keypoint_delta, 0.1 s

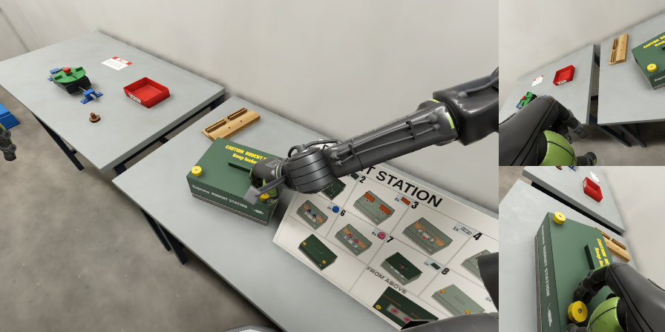R 38 504 343, 0 100 1, -49 -1 87, 35, tips 15 22 124, 24 71 125, 6 72 125, -10 40 64, -21 39 59. L -404 292 259, -1 100 0, -15 0 -99, 11, tips 15 -29 124, 15 -65 126, 6 -44 74, -10 -40 66, -21 -39 59. Base. Camera 625, 0 76 65, 100 0 0

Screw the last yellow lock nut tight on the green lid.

R501503501520500511479500487t500500500i500500500m500500500r500500502l500501499 L501499500500500504498500495t500500500i500500500m500500500r500500500l501500499 B500500500
